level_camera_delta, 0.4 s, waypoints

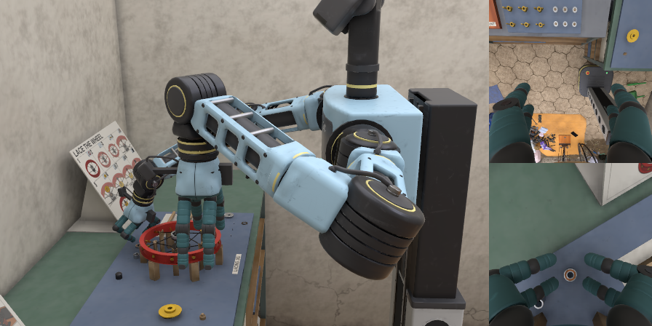R -336 645 1367, -31 93 22, 58 0 81, 32, tips 19 -24 109, 19 24 109, -19 24 109, -19 -23 109. L -71 349 726, 0 100 0, 8 0 100, 112, tips 19 66 131, 19 -66 131, -19 -66 131, -19 66 131. Base. Camera 683, -1 30 95, 100 2 0

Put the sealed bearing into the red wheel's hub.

R499522499500500500501t500499499i500500500m500500500r500500500 L500500500
